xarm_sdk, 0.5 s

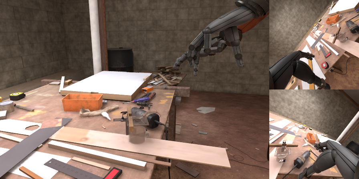R 547 -125 1019, 36 29 -89, 87 -45 20, 81, tips 13 -10 103, 18 89 104, 3 90 105, -11 90 102. L 475 254 1109, 0 0 -100, -100 0 0, 81, tips 13 11 103, 20 -89 104, 5 -89 105, -9 -34 56. Camera 531 717 1175, 26 -92 -28, -96 -27 -1
right.set_servo_cartesian([547.0, -124.9, 1018.8, 167.4, -24.5, 67.9])
right.set_gripper_position(850)
right.move_thumb(12.5, -10.4, 103.3)
right.move_index(17.8, 89.0, 104.3)
right.move_middle(3.3, 89.6, 105.3)
right.move_ring(-10.6, 89.9, 102.2)
left.set_servo_cartesian([475.1, 254.1, 1108.9, 180.0, 0.0, -90.0])
left.set_gripper_position(850)
left.move_thumb(12.6, 10.6, 103.2)
left.move_index(19.9, -88.9, 104.3)
left.move_middle(5.3, -89.5, 105.3)
left.move_ring(-8.7, -34.2, 56.0)

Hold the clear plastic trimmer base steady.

right.set_servo_cartesian([565.9, -94.7, 963.1, 163.9, -39.1, 56.5])
left.move_thumb(12.6, 10.3, 103.3)
left.move_index(20.0, -88.9, 104.3)
left.move_middle(4.9, -89.5, 105.3)
left.move_ring(-8.7, -34.2, 55.9)
